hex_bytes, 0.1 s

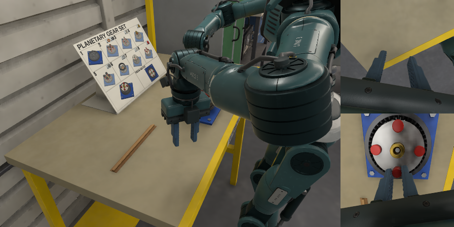R 70 470 838, 2 99 14, 98 1 -20, 17. L 20 432 532, -3 100 -1, 93 3 36, 40. Base. Camera 563, -2 55 83, 100 4 0

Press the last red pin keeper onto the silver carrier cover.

7FF7FA8178028007F6ECE800800800800800800A2E800800800
